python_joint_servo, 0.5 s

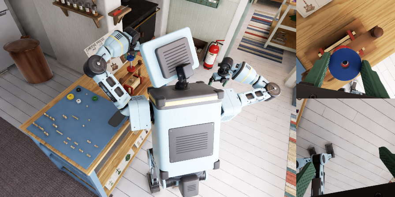R joints 134 90 -83 137 -77 102 -132, 326 -380 939, 1 -1 -100, 1 -100 1, 110. L joints -3 142 58 98 117 -81 53, 531 225 1117, 31 2 -95, 5 -100 0, 52. Torso joints 334. Base. Camera -501 345 1892, 63 -16 -76, -20 -98 4
right.servo_j([2.333, 1.568, -1.457, 2.396, -1.345, 1.782, -2.298])
right.gripper.move(0.110)
left.servo_j([-0.046, 2.481, 1.012, 1.715, 2.045, -1.411, 0.917])
left.gripper.move(0.052)
torso.move(0.334)
base.move(0.000, 0.000, 0.000)

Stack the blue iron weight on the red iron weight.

left.servo_j([-0.058, 2.472, 0.996, 1.757, 2.024, -1.374, 0.943])
left.gripper.move(0.043)
